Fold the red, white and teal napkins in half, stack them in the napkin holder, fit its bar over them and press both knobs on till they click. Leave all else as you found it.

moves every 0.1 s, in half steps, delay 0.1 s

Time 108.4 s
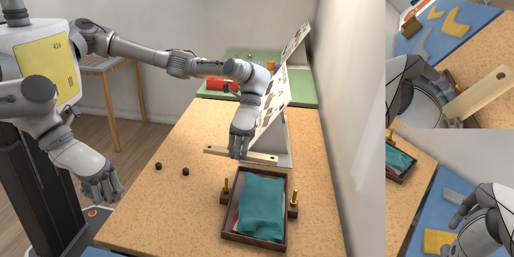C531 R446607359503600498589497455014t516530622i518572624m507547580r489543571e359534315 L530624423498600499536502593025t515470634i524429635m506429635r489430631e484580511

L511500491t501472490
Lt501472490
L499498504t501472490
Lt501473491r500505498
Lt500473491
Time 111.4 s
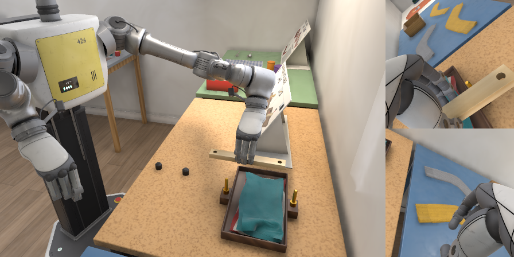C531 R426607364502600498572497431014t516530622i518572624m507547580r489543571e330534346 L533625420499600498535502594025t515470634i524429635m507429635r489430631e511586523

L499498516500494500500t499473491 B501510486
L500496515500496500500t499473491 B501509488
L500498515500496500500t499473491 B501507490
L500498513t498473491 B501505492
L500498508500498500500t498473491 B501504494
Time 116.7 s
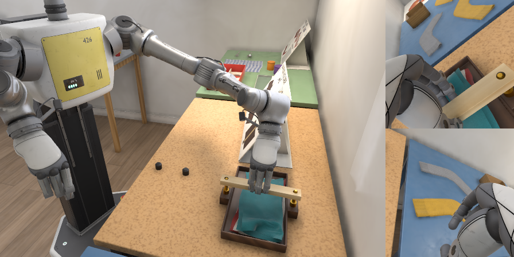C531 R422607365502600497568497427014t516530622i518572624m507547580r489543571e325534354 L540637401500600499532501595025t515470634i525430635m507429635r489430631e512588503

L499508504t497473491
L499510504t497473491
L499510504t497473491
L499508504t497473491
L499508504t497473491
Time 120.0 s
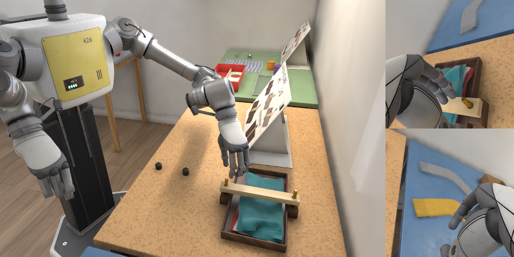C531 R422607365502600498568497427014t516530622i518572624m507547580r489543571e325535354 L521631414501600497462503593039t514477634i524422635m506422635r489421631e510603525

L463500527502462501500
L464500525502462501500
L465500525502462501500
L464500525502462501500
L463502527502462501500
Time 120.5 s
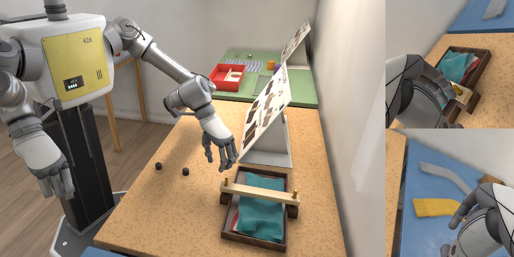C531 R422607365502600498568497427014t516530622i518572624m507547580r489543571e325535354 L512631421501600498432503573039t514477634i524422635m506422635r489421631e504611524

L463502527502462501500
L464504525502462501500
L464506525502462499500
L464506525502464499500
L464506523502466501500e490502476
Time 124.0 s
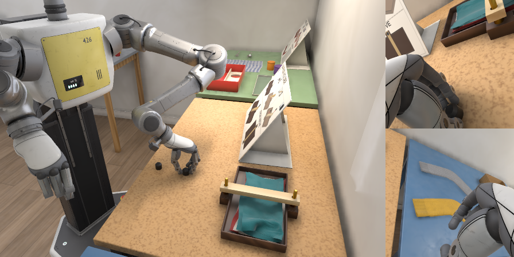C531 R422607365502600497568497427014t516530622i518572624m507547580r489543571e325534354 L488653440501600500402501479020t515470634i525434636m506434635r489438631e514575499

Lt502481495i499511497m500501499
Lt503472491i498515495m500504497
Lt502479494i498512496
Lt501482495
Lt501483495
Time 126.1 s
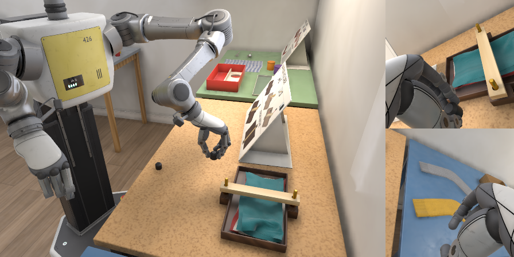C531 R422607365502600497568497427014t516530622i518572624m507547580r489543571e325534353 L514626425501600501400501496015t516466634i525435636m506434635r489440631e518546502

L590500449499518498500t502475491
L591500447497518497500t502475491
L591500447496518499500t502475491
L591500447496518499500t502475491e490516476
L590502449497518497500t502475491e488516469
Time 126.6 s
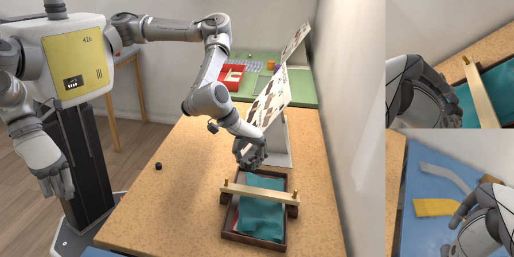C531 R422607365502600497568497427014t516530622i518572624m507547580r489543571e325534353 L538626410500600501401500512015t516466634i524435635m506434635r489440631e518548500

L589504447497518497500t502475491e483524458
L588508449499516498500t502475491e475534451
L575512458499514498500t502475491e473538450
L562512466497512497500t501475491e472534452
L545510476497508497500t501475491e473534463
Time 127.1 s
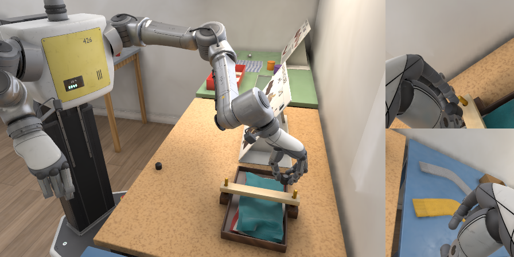C531 R422607365502600497568497427014t516530622i518572624m507547580r489543571e325535354 L561628396501600501404500527015t516466634i524435635m506434635r489440631e513554489

L529506486499506498500t501475491e477530470
L514506496t501475491e485522481
L504500501t501479493i499516495m500506498e491506489
Lt500483495i499513496m500505499e494506492
L499500504498500499500t500483495
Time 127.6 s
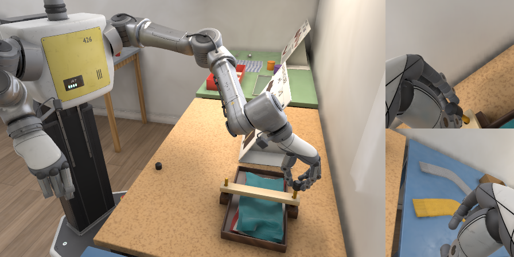C531 R422607365502600497568497427014t516530622i518572624m507547580r489543571e325534354 L566629393502600500405501531015t516466634i525435636m506434635r489440631e509558483

Lt500483495m500505498
Lt500483494
L497502503497500495500t500482494
L494506505495500490500t500482494
L496510505t500483495
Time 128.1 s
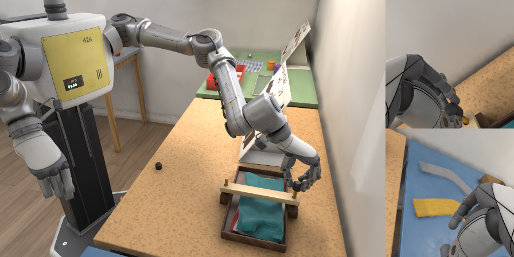C531 R422607365502600498568497427014t516530622i518572624m507547580r489543571e325534354 L566630393504600499405504531016t516466634i525435636m506434635r489440631e509558484

L498510506t500483495
L499508504t500483495
L498508501t500483495
L497508503t500482494i498513495
L499508504t500482494
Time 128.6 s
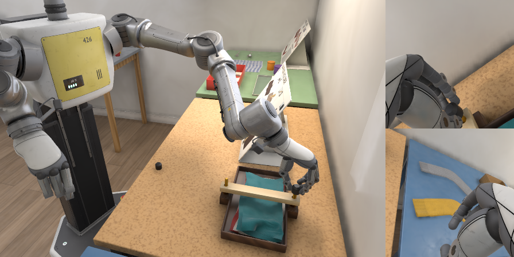C531 R422607365502600497568497427014t516530622i518572624m507547580r489543571e325534354 L566633393506600498405506531016t516466634i525435636m506434635r489440631e510560485

L499510504t500482494
L499510504t500482495
L499514504t501480494i497514495m500506498
L499518504t501477492i497516494m500506497
Lt501474491i497517493m500507497
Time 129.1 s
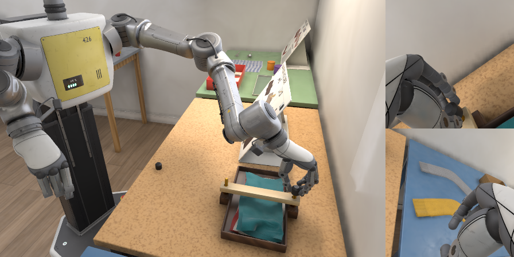C531 R422607365502600497568497427014t516530622i518572624m507547580r489543571e325534353 L566634393506600497405507531015t516466634i525436635m506434635r489440631e509562485

Lt501475491
Lt501475491
Lt501475491i497516494
Lt501481494i497512496m500505499
L499508504t500493499i499504499m500502500
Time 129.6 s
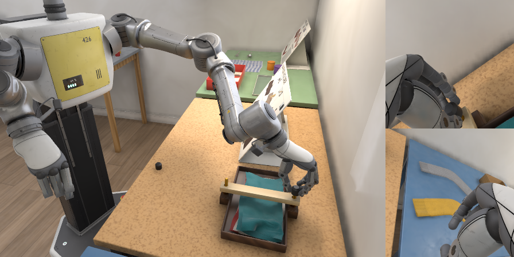C531 R422607365502600497568497427014t516530622i518572624m507547580r489543571e325534353 L566634393506600497405507531015t516466634i526436635m507434634r489440631e509562484

L499502504t500501500i501500500m500499500
L499502504i501500500r500499500
L497500503t500501499i500500499m500499499r500498500
Li499499500m500499500
L498492506t500502500i499497500m500497500r500496500
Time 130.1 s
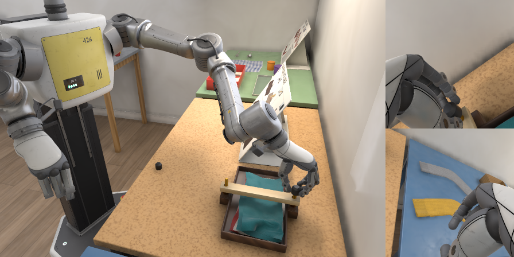C531 R422607365502600498568497427014t516530622i518572624m507547580r489543571e325534353 L566635393506600498405506531019t515469634i526435635m507432634r489439631e509562485

L498480506t499504500i499492500m500495500r500493500
L498468506m500494500r500490500e501478498
L496464505t500501501i500495500m500497501r500491500
L499466504t500497500i500503500m500501501r500503500
L499478504t501494500m500504500r500505500
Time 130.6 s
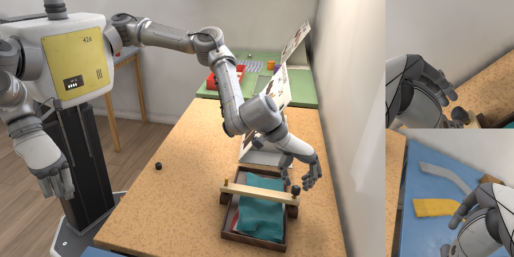C531 R422607365502600497568497427014t516530622i518572624m507547580r489543571e325534354 L566628393506600497405507531029t515472634i525427635m507427635r489428631e511557486

Lt501493500i500505500m500505500
Li500505500m500505500r500505500
Lt501496500i500505500m500505500r500505500
L499500504t501496500i500505500m500505500r500505500
Lt501496500i500505500m500505500r500505500
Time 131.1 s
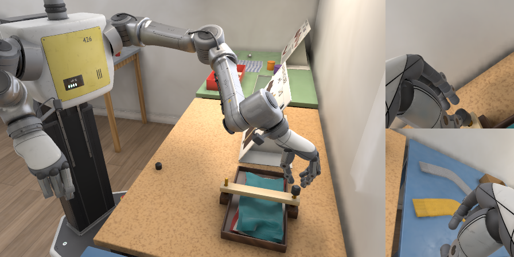C531 R422607365502600497568497427014t516530622i518572624m507547580r489543571e325534354 L566627393506600498405506531014t516464634i525435635m507434635r489438631e511556486

L499500504t501496500i500505500m500505500r500505500
Lt501496500i500505500m500505500r500505500
Lt501496500i500506500m500505500
Lt501496500i500506500m500505500
Lt501496500m500505500
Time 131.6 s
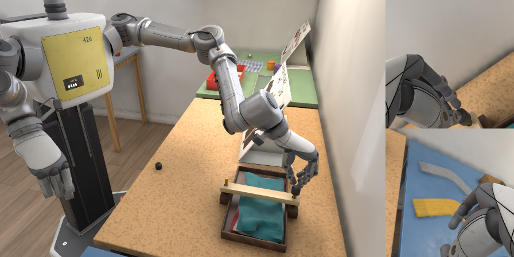C531 R422607365502600497568497427014t516530622i518572624m507547580r489543571e325534354 L566627393506600498405506531000t517458634i525442636m507441635r489444631e511556486

L497502503t500499500i499502499m500501500
L497508503t501492498i498505498m500502499
L499510504t502483494i497510496m499505498
L499510504t502481493i498511496m499506498
L499510504t501491497i499506498m500502499
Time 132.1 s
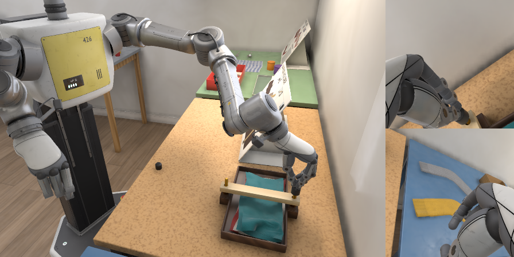C531 R422607365502600497568497427014t516530622i518572624m507547580r489543571e325534354 L566629393506600498405506531000t518454634i524445636m506446635r489444631e511557486

L497512503t500495498r500504500
L499516504t500495498
L501520504t500495498
L501524504t500494498
L501526504t500494498m500499501
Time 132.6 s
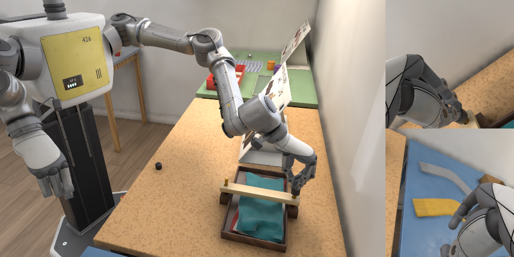C531 R422607365502600497568497427014t516530622i518572624m507547580r489543571e325534353 L566630393506600497405507531000t518455634i525445636m506448633r489448631e510559485

L501532504t500494498
L501536504500500500500t500494498
L501540504
L501544504
L501546504
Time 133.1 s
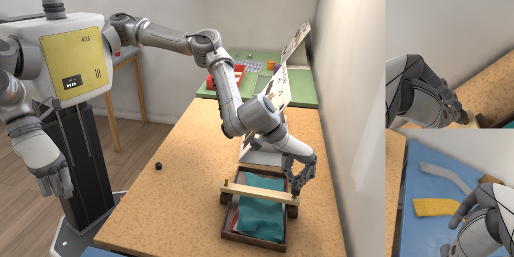C531 R422607365502600497568496427014t516530622i518572624m507547580r489543571e326534353 L566630393507600497405508531000t518455634i525445636m506448633r489448631e510560485

hold
L504504499500500500500
hold
hold
hold
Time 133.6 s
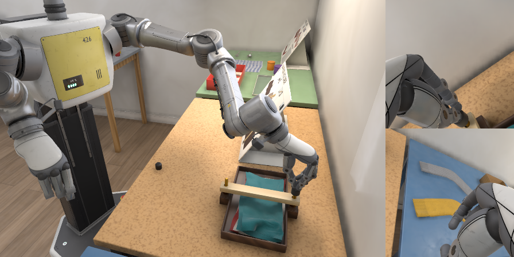C531 R423607365502600498568497427014t516530622i518572624m507547580r489543571e326535353 L567629392507600497405508531000t517457634i525446635m506447634r489448631e510559485

L499508504t501492498
Lt501492498
R501500502 Lt501493498
L499502502t500498499i500499500m500495501r500495501
L499494504t498510500i501487501m500487501r500482502
L494484505t497520500i501481501m500482501r500477501
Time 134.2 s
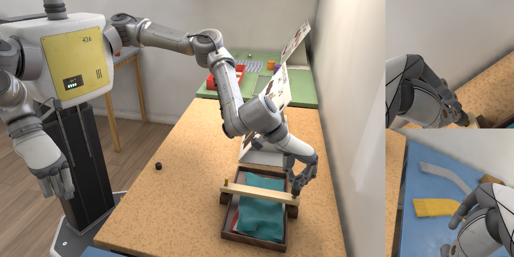C531 R422607365502600497568497427014t516530622i518572624m507547580r489543571e325534353 L566629393507600497405508531000t517456634i525445636m506446634r489448632e510559486

L487476509t497520500i500481500m500481500r500479499
L467478519i499486499m500487500
L448486528499500502500r500494499e518478532
L429494537501500502500e519478533
L412498543i500499500e518478539
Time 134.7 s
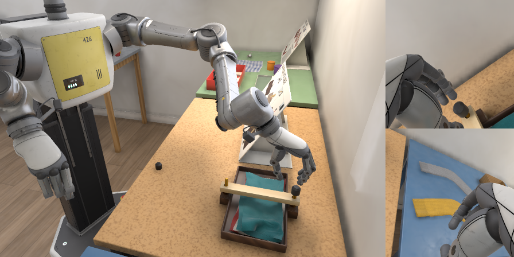C531 R422607365502600497568497427014t516530622i518572624m507547580r489543571e325534353 L560625395507600496405508531037t514476634i525423635m506423635r489422631e514554492

L405498545501500502500e516484536
Re504504499 L405496547501500504500e514486531
L407498548503500505500e511488526
L405498547e507492519
L403498546e506492514
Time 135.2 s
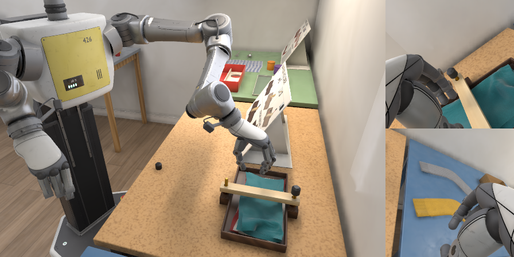C531 R422607365502600498568497427014t516530622i518572624m507547580r489543571e325534354 L536625407506600497405507531039t514477634i525422635m506422635r489421631e519549502

L405500547503500503500
L405498547503500505500
L405500547e500500500
L405498547503500503500e497498491
Re504500499 L405498545e494504486
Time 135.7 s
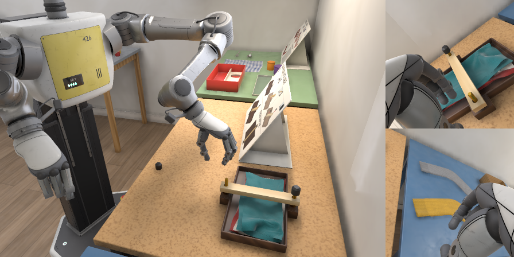C531 R422607365502600498568497427014t516530622i518572624m507547580r489543571e325533353 L510625419504600497405505531039t514477634i525422635m506422635r489421631e520548506

Re502508499 L405500545503500503500e493508481
L405500547e492514477
L403498546503500503500e488512469
L407500546e485514464
L422502538503500503500e485514464
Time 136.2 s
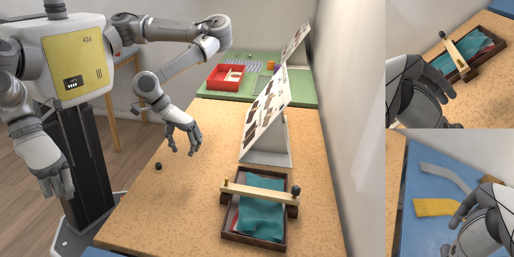C531 R422607365502600498568497427014t516530622i518572624m507547580r489543571e325534353 L484624430503600498405503531039t514477634i525422635m506422635r489421631e518550501

L442502529
L468500518
L489498507
hold
hold
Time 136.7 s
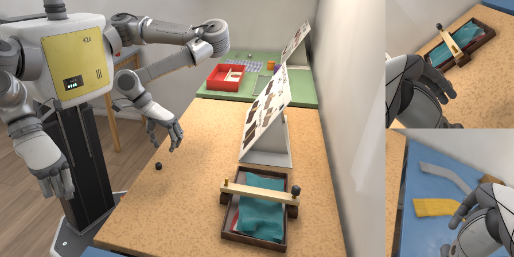C531 R422607365502600498568497427014t516530622i518572624m507547580r489543571e325534353 L472624436502600499405502531039t514477634i525422635m506422635r489421631e516553495

hold
hold
B491501500
B477502500
B462503500
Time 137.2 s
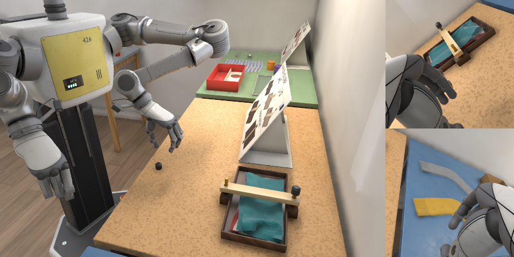C531 R421608366502600498568497427014t516530622i518572624m507547580r489543571e324534354 L471625437501600500405501531039t514477634i525422635m506422635r489421631e515553496

B455503499
B456504499
B467503499
B484501500
hold
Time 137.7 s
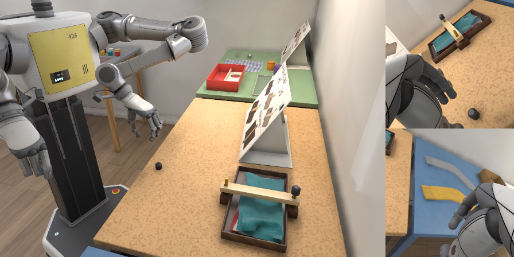C531 R404606381503600497568496427014t516530622i518572624m507547580r489543571e309534368 L453624452502600499405502531039t514477634i525422635m506422635r489421631e499553509

hold
hold
hold
hold
hold
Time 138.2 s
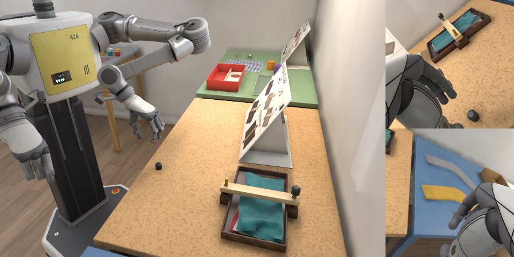C531 R405607380502600497568497427014t516530622i518572624m507547580r489543571e308534369 L455625451501600499405502531039t514477634i525422635m506422635r489421631e499553510

hold
hold
hold
L508520502
L517544499
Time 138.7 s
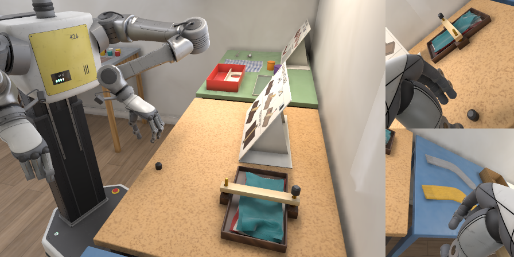C531 R405607380502600498568497427014t516530622i518572624m507547580r489543571e308534369 L455625451501600499405502531039t514477634i525422635m506422635r489421631e499553510

L529568494
L536582492e500548513
L531580494e499544510
L519568499e498540508
L508552502e495534503
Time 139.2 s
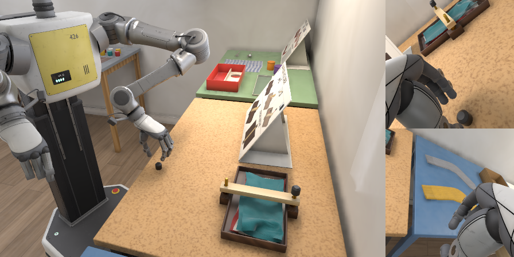C531 R405607380502600497568497427014t516530622i518572624m507547580r489543571e308534369 L463644449501600500405501531039t514477634i525422635m506422635r489421631e499563513

L501538502t500498500i500501500m500501500r500502500e492530498
L499526502t501495500i500505500m500505500r500505500e496518499
L501518502r500505500
Lt501496500i500505500m500505500r500505500
Lt501497500i500505500m500505500r500505500
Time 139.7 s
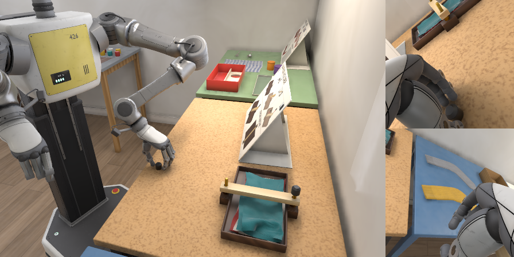C531 R405607380502600497568497427014t516530622i518572624m507547580r489543571e308534369 L463653449501600500405501531030t515472634i525427635m506427635r489426631e498570513

Lt500497500i500505500m500505500r500505500
L499498502t501497500i500505500m500505500r500505500
Lt501497500i500505500m500505500r500505500
Lt501496500i500505500m500505500r500505500
Lt500501500i500505500m500502500r500506500
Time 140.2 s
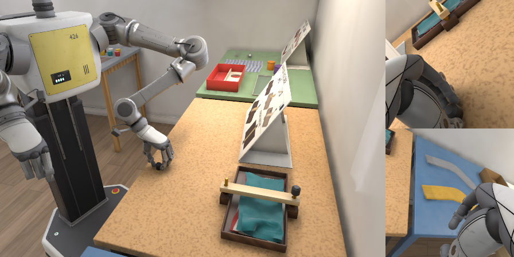C531 R405607380502600497568497427014t516530622i518572624m507547580r489543571e308534369 L463653449501600500405502531020t515469634i525434636m506433635r489433632e498570513

Lt500499500i500501500r500506500
Lt501489497i499505498m500503498
Lt502477493i499509496m500505497
L499498502t503472490i498514495m500507497
L499486502t502474491i498514495m500508497
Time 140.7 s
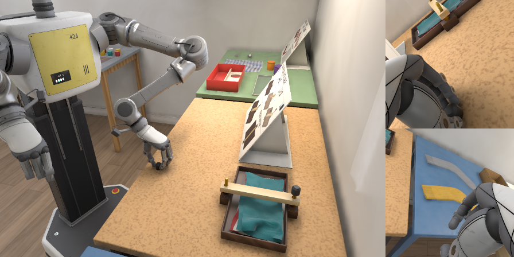C531 R405607380502600497568497427014t516530622i518572624m507547580r489543571e308534369 L463653449501600500405502531016t516467634i525435635m506434635r489440632e498570513

L499470502t502475491i498515494m500509496
L499450504t502476491i498516494m499510496r500501500
L501434502t502476491e508456502
L507416498t502476491e510436503
L518406489500498500500t502476491e509428505
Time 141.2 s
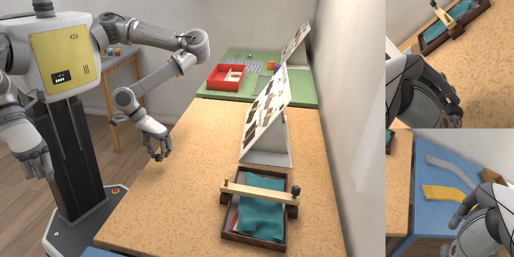C531 R405607380502600497568497427014t516530622i518572624m507547580r489543571e308534369 L463641449502600499405502531015t516466634i526436635m506434635r489441632e499564514

L540422470500488500500t502476491
L564446454500480500500t502476491
L579472444500476500500t502476491e498478487
L587490440500476500500t502476491e493490481
L587498438501476498500t502476491e488504471
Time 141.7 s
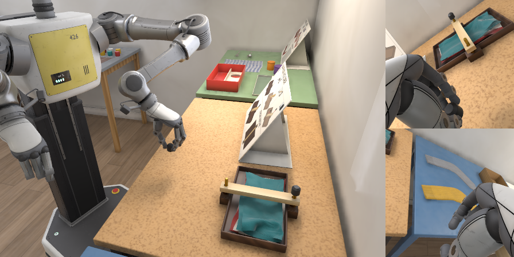C531 R405607380502600497568497427014t516530622i518572624m507547580r489543571e308534369 L479626438501600500401501516015t516466634i526435635m506435635r489441632e500551514

L585500439499476498500t502476491e485508466
L585500439499476498500t502476491e480510463
L587500440499478498500t502476491e478514456
L587504440499478498500t502476491e471516450
L584508441499478498500t502476492e464520444
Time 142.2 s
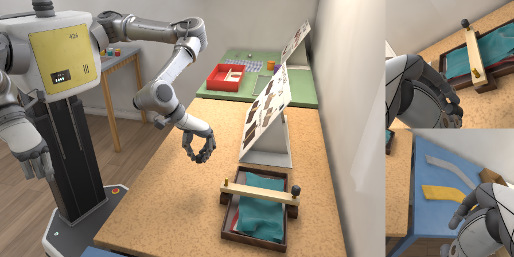C531 R405607380502600497568497427014t516530622i518572624m507547580r489543571e308534369 L502627421501600501400501494015t516466634i526435635m506435635r489441632e496552504

L574508449497480497500t502476492
L557512461497484497500t502476492
L543512473499488498500t502476491
L528510481499492498500t502476491
L515504492t502476491
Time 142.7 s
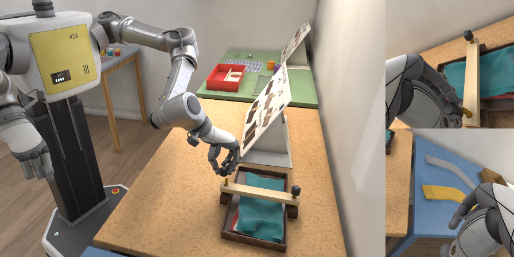C531 R405607380502600497568497427014t516530622i518572624m507547580r489543571e308534369 L518629409501600501402501479015t516466634i526436635m506435635r489441632e487557492

Lt502476491
Lt502476491
Lt502476491i497516494
L499500504t502476491
L499504504t502476491
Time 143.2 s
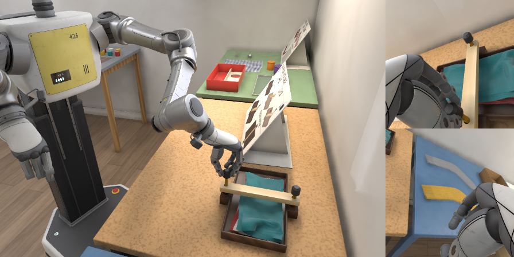C531 R405607380502600497568497427014t516530622i518572624m507547580r489543571e308534369 L520629408502600500402502478015t516466634i526436635m506435635r489441632e486558490

L501508502t501476491
L501508502t501476491m501509497
L499508504t501476491
L499508504t501476491
L499510502t501476491
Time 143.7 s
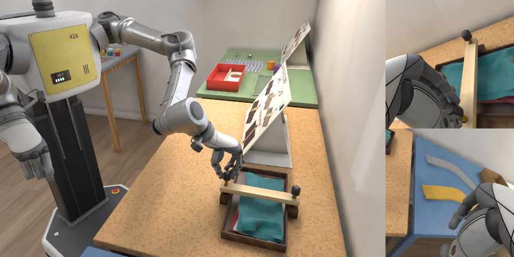C531 R405607380502600497568497427014t516530622i518572624m507547580r489543571e308534369 L520632408502600501402502478015t516466634i526436635m507434636r489441632e486560490

L499510502t502476491m499509496
L501510504t502476491
L501510504t502476491
L501512504t502475491
L499516504t502475491
